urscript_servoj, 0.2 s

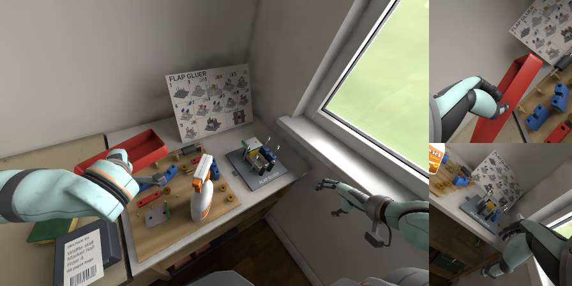R joints -65 49 44 139 70 -32 18, 236 -466 832, 17 -1 -99, 98 -8 17, 64, tips 13 1 105, 18 78 105, 4 77 105. L joints 90 45 -75 131 83 -133 156, 476 65 909, 25 3 -97, -96 -13 -25, 0, tips 15 -37 102, 17 -47 105, 2 -45 105. Torso joints 174. Base. Head -22 36. Camera 185 -34 1288, 61 -30 -74, -37 -93 8
servoj([-1.1368, 0.8567, 0.7631, 2.4334, 1.2183, -0.5625, 0.3223]) # right
rq_move(52) # right
set_thumb([0.013, 0.001, 0.105]) # right
set_index([0.018, 0.078, 0.105]) # right
set_middle([0.004, 0.077, 0.105]) # right
servoj([1.5632, 0.7855, -1.3177, 2.2802, 1.4559, -2.3290, 2.7198]) # left
rq_move(255) # left
set_thumb([0.015, -0.037, 0.102]) # left
set_index([0.017, -0.047, 0.105]) # left
set_middle([0.002, -0.045, 0.105]) # left
set_torso([0.174])
set_base([0.000, 0.000, 0.0000])
set_head([-0.3835, 0.6268])

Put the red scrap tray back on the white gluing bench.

servoj([-1.1831, 0.8199, 0.8374, 2.4608, 1.3175, -0.5373, 0.2424]) # right
set_thumb([0.013, 0.000, 0.105]) # right
set_middle([0.003, 0.077, 0.106]) # right
servoj([1.6863, 0.8127, -1.3455, 2.3258, 1.5596, -2.3556, 2.8009]) # left
set_thumb([0.006, -0.056, 0.092]) # left
set_index([0.017, -0.028, 0.095]) # left
set_middle([0.004, -0.037, 0.100]) # left
set_torso([0.150])
set_head([-0.3807, 0.6284])
